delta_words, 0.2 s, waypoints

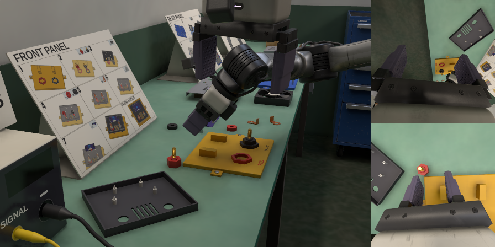R 21 313 862, -60 78 14, 23 0 97, 43. L 71 116 501, -1 100 5, -84 -4 55, 94. Camera 410, 0 34 94, 100 0 0

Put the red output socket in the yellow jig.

R left 34 down 7 near 19 ccw 2 L right 0 tipaway 0
